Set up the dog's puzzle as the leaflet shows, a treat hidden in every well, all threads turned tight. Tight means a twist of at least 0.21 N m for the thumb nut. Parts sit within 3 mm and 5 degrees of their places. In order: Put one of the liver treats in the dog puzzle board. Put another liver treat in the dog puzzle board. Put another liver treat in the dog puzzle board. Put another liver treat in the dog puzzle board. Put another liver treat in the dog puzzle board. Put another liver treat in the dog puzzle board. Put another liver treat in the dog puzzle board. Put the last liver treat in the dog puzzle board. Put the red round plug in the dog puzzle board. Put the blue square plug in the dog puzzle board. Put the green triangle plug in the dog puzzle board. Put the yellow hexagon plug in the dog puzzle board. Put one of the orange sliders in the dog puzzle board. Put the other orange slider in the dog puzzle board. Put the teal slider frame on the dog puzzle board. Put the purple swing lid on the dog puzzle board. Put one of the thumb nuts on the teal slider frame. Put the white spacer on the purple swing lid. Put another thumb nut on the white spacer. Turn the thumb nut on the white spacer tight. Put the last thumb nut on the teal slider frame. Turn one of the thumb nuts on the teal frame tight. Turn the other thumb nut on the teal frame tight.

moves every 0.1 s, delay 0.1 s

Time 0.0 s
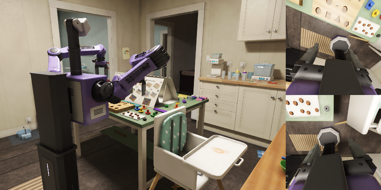C513 R489571551500600500582500443094e517507472 L414551629500600500583500444094e337505597

hold
R500498500 L500498500
R500493500e500493500 L500493500e500493500
R500485500e500485500 L500485500e500485500
R500477500e500477500 L500477500e500477500
R500471500e499473499 L500470500e501472499
R500468500e498471499 L500467500e501471498
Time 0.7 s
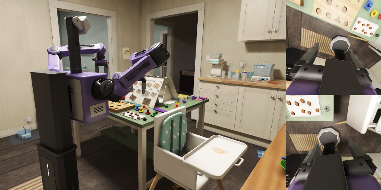C513 R489567551500600500582500443094e517503472 L414547629500600500583500444094e337501597

R500469500e499472499 L500469500e501472499
R500471500e499473500 L500472499e500473500
R500473500e500473500 L500473499e500473500
R500473500e500473500 L500473500e500473500
R500473500e500473500 L500473500e500473500
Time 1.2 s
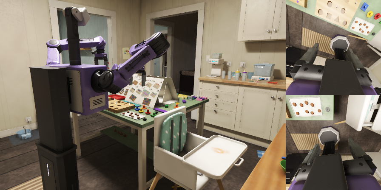C513 R489554551500600500582500443094e517492472 L414535629500600500583500444094e337490597

R500474499e500473500 L500474500e500473500
R500474499e500473500 L500474500e499473500
R500473500e500473500 L500474500e499473500
R500473500e500473500 L500473500e499473500
R499474500e501474501 L500475500e499474501
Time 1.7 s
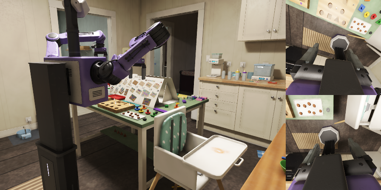C513 R490543551500600500582500443094e517480471 L414524629500600500583500444094e337479597

R499479500e502475501 L500479500e498476502
R500487500e502483501 L500487500e498483502
R500494500
L500498500
hold
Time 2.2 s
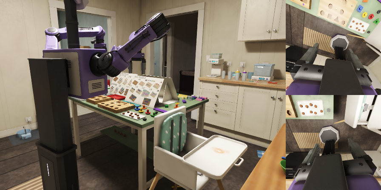C513 R489536551500600500582500443094e517472472 L414516629500600500583500444094e337470597

hold
B500500501
B499500506
B498500514
B497500525
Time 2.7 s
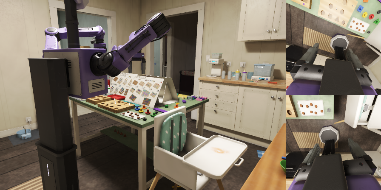C513 R489536551500600500583500444094e517472472 L413516629500600500583500444094e336470597

L498499500 B496500535
R498499501 B495500545
L497500500 B494500553
B493500560
B492500567
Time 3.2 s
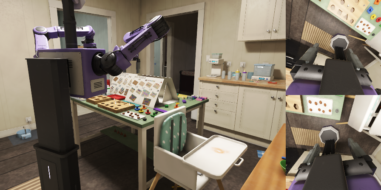C513 R478536562500600500590500457094e518472487 L391516628500600500591500458094e322470585

L499499499 B491499573
B490499577
B490499580
B490499582
R500500500 B490499583
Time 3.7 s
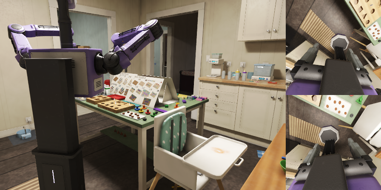C513 R454536577500600500599500484094e514471515 L352516616500600500599500484094e298470557

L500500500 B490499583
B490499581
B491499578
B491499574
B492499569
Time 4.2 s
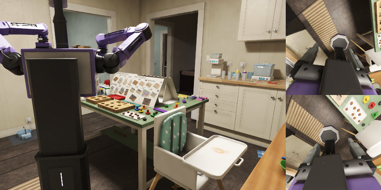C513 R425536585500600500599500513094e500471544 L316516592500600500599500514094e282470520

B492499562
B493500555
B494500547
B496500538
R501500500 L501500501 B497500529
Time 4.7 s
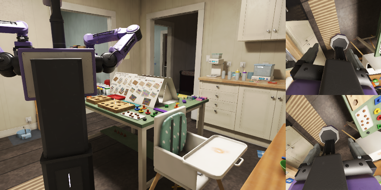C513 R404536585500600500594500534094e486471561 L297516569500600501594500534094e278470490

L501500502 B498500519
R502500501 L502500502
B504500496
B512500483
B523499469
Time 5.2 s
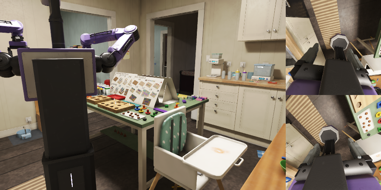C513 R401535585500600500593500537094e481472566 L294516566500600501593500538094e278470483

R500502504 L500501506 B533498456
B541498446
R501502504 B548497438
B553497430
R503500500 B556496425
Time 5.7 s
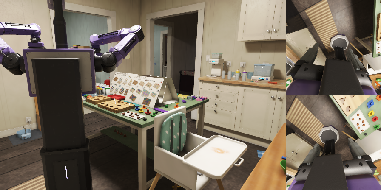C513 R415536603500600500598500519094e489472567 L306516604500600500598500519094e275470521

L503500500 B556496424
R502500500 B555496425
L502500500 B552496431
B548497438
B541498448
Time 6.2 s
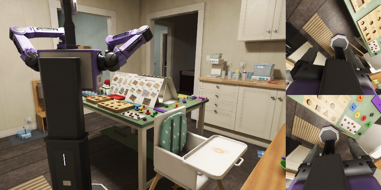C513 R441536621500600500600500492094e503472566 L336517653500600500600500492094e284470581

B532498458
L498498496 B521499470
R498499497 B511499486
R497498497 L496498495
hold
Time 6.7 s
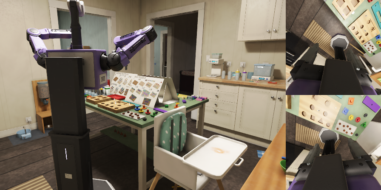C513 R453536628500600500598500481094e509472566 L353516670500600500598500481094e294470609

hold
hold
hold
R504509498500500500460 B500500500
R506518493500500500460
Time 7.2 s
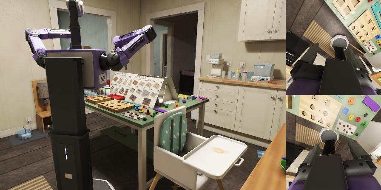C513 R452536627500600500598500481089e509471566 L352516670500600500598500481094e293470609

R510536487500498500460
R516552482500497500477e522529494
R521565478500495500500e527538491
R524572476500494500500e528544489
R524575475500494500500e526546487
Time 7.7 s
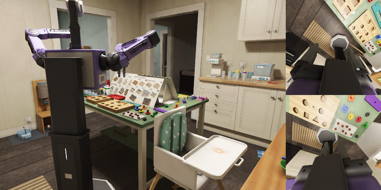C513 R457554621500600500599500484031e515479564 L351516669500600500598500481094e293470609

R523575474500494500500
R522575474500494500500
R522575474500494500500
R523575474501494500500e513544480
R523574475501494500500e510541481
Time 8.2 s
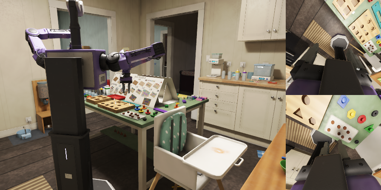C513 R467585611499600499600500493031e524498559 L351516669500600500598500481094e293470609

R521569478500495500500e506533489
R517560482500496499500
R511545488
R506531494
R502517498
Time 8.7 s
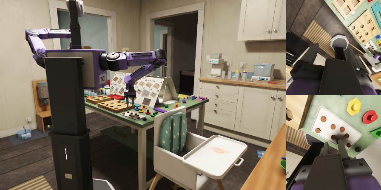C513 R474610603500600499600500499031e526510556 L351516669500600500598500481094e293470609

hold
hold
hold
hold
R500500500
hold
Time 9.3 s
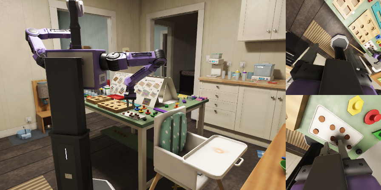C513 R474613603500600500600500499031e526510558 L351516669500600500598500481094e293470609

hold
R499507499
R498515498
R498526497
R498532498
R498529498
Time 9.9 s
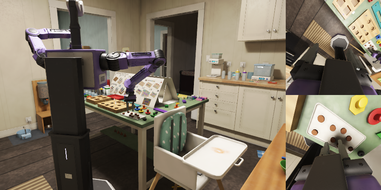C513 R474619603500600500600500499031e525511561 L351516669500600500598500481094e293470609

R499522499
R499512500501500501500
hold
hold
hold
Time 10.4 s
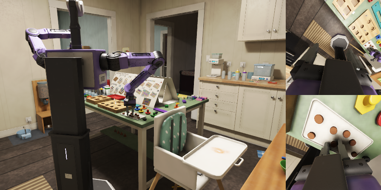C513 R474626602500600500600500499031e524513568 L351516669500600500598500481094e293470609

hold
R500500500500500500487
hold
R500500499500500500496
hold
hold
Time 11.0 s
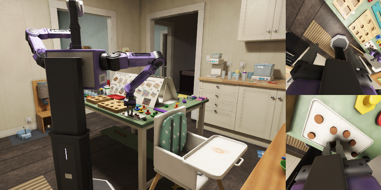C513 R474626602500600500600500499019e524513568 L351516669500600500598500481094e293470609

R500500500
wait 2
R500490500
R500479502
R498459510e504488480
R494447522e501481489
R489453543e491476520
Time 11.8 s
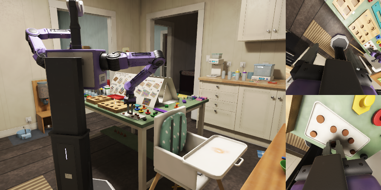C513 R474620603499600501600501499019e525511564 L351516669500600500598500481094e293470609

R484469563e478475553
R479486578e467481572
R476494586500500500500e462490571
R474497587e459500565
R474498586e458509558
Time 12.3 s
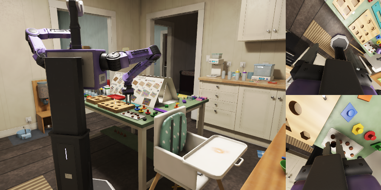C513 R468608627501600499600499499019e517502582 L351516669500600500598500481094e293470609

R475500585
R477505583
R481518569
R486530551e465534529
R492533529
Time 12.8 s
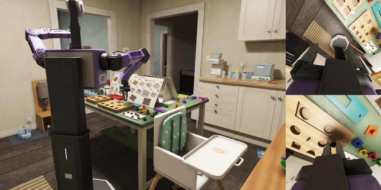C513 R458609661500600499600500499019e498508604 L351516669500600500598500481094e293470609

R498528513
R501517504
hold
hold
hold
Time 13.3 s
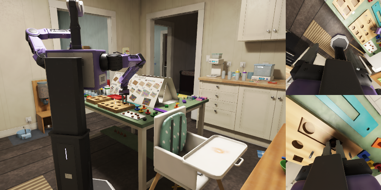C513 R456619669500600500600500499019e491517609 L351516669500600500598500481094e293470609

hold
hold
hold
R500500500500500500511
R500500500
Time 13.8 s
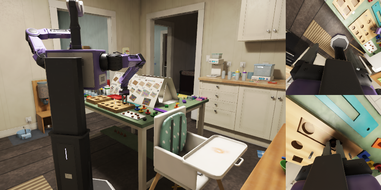C513 R457619669500600500600500499019e491517609 L351516669500600500598500481094e293470609

hold
hold
hold
hold
R500492500
R500483497
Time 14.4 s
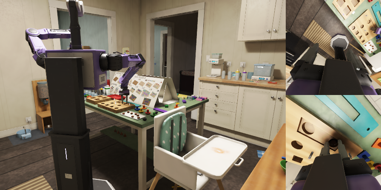C513 R457619669500600500600500499030e491517609 L351516669500600500598500481094e293470609

R501472485
R502467468e524470482
R503474449e531469474
R503484433e534474469
R503494424e533480467
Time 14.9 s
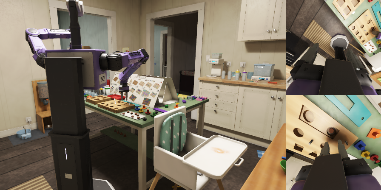C513 R457609658500600501600500499030e498508604 L351516669500600500598500481094e293470609

R503498421e532485465
R503500420e529489465
R502502422e527493465
R502505430e522498470
R501510442e517504477
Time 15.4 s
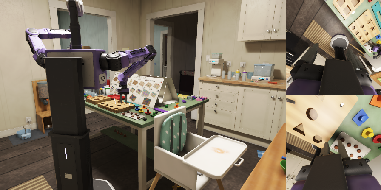C513 R458608627500600501600500499030e511501590 L351516669500600500598500481094e293470609

R501513460
R500514477
R500510489
R500506496
hold
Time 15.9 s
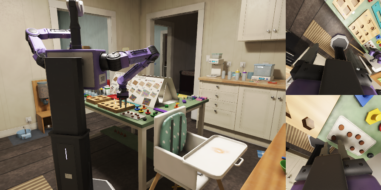C513 R459613613500600500600500499030e515503584 L351516669500600500598500481094e293470609

hold
hold
hold
hold
R500507500
R501515500
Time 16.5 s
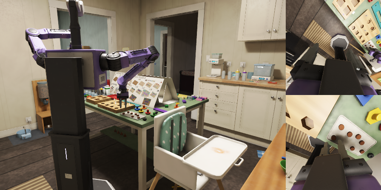C513 R459613613500600500600500499030e515504584 L351516669500600500598500481094e293470609

R501526499
R501533499
R501530500
R501523500
R500513500
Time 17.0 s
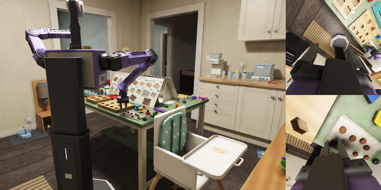C513 R459624613500600500600500499030e513509589 L351516669500600500598500481094e293470609

Re502506499
hold
hold
hold
R500500500500500500487
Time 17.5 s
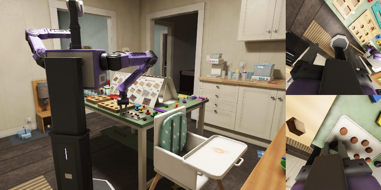C513 R459626613500600500600500499030e513511589 L351516669500600500598500481094e293470609

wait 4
R500500500500500500497
hold
hold
R500492500
R500481501
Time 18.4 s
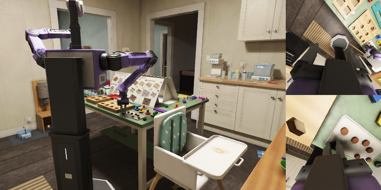C513 R459626613500600500600500499019e513511589 L351516669500600500598500481094e293470609

R499463507
R496450516e503470489
R490453536e493473503
R485466555e481482520
R481482570499500500500e469492536
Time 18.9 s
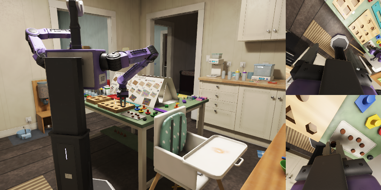C513 R458611620500600501600500499019e514503586 L351516669500600500598500481094e293470609

R479492577e464503541
R478497579e463512540
R478499579e461518538
R478499579e458522536
R478500579e454525534
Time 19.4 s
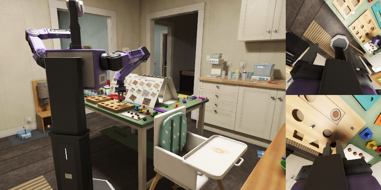C513 R450608651500600499600500499019e500504602 L351516669500600500598500481094e293470609

R479503579e450530531
R480508575e444537528 Le500500500
R484520559
R489531540
R495532521
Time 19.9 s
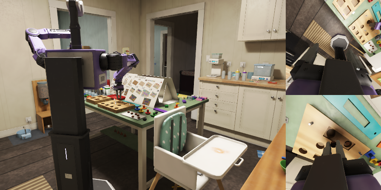C513 R441612681500600498600500499019e479517615 L351516670500600500598500481094e293470609

R499526509
R501516503
hold
hold
hold
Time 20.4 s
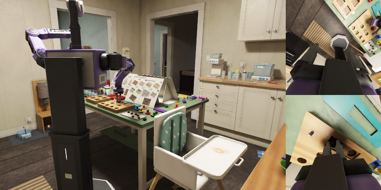C513 R441620684500600500600500499019e471526616 L351516669500600500598500481094e293470609

hold
hold
hold
R501500500500500500511
hold
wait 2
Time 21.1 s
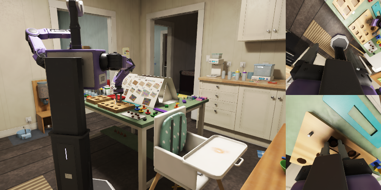C513 R441620684500600500600500499030e471526616 L351516669500600500598500481094e293470609

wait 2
R500492500
R501482498
R508471486e527472495
R516466470e544462488 Le500500500
R527472451e557460479
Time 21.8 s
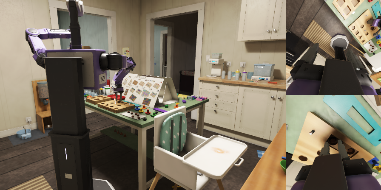C513 R441615683500600500600500499030e474522616 L351516669500600500598500481094e293470609

R534483437e561462470
R538493429e559468464
R538497426e556475459
R538499426e553480454
R537499427e549486451
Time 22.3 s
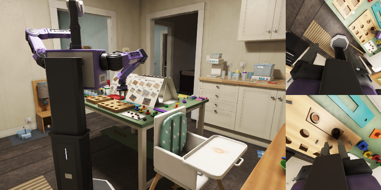C513 R454608660500600501600500499030e497507604 L351516669500600500598500481094e293470609

R534499433e543491451
R530499442e536495454
R522500456e526497463
R515500470e516500475
R508501484
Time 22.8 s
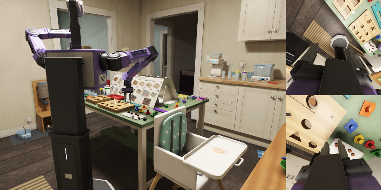C513 R468608634499600501600501499030e515503585 L352516669500600500598500481094e293470609

hold
hold
hold
hold
B496500500
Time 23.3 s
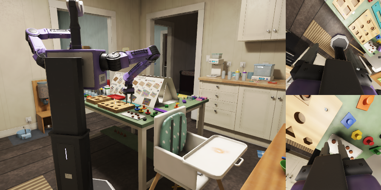C513 R470608630500600500600500499030e517503582 L351516669500600500598500481094e293470609

B487500500
B478500500
B479500500
hold
hold
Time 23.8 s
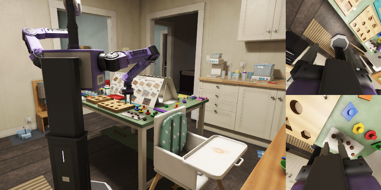C513 R468607622500600500600500499030e515503575 L350516661500600501598500481094e292470602

R501503506
hold
hold
hold
hold
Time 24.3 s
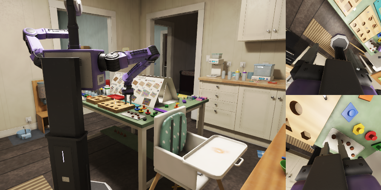C513 R468608623500600500600500499030e515503574 L350517663500600500598500481094e292470602

hold
hold
hold
hold
hold
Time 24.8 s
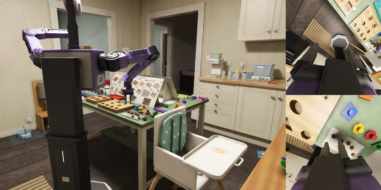C513 R468608623500600500600500499030e515503574 L350516663500600500598500481094e292470602

hold
R500506500
R500512500
R500516499
R500515498
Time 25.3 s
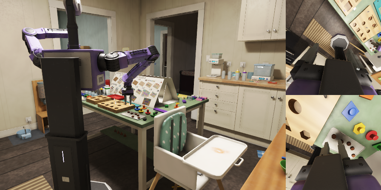C513 R468610623500600500600500499030e515503575 L350516662500600500598500481094e292470602

R500510499
R500505499
hold
hold
hold
hold
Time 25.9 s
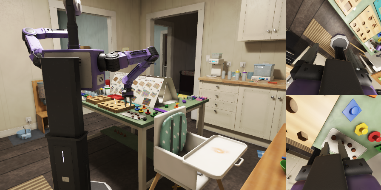C513 R468613622500600500600500499030e514505577 L350516662500600500598500481094e292470602

hold
R500507500
R501515500
R501527500e496515510
R502533500e495519511
R501531500501500500500
R501523500
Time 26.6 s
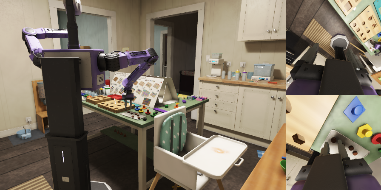C513 R468620623500600500600500499030e513509579 L350516662500600500598500481094e292470602

R500513500
hold
hold
hold
hold
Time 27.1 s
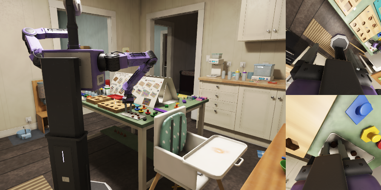C513 R469626623500600501600500499030e512512582 L350516662500600500598500481094e292470602

R500500500500500500487
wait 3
R500500500500500500497
hold
hold
R500490500
R499479501
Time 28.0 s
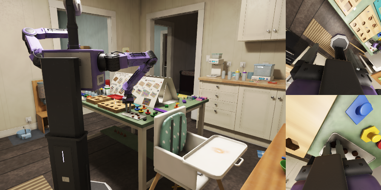C513 R469626623500600501600500499019e512512582 L350516662500600500598500481094e292470602

R494459508e503480492
R487447518e498474497
R474453536e483478517
R461469552e467490538
R451487564e453503552
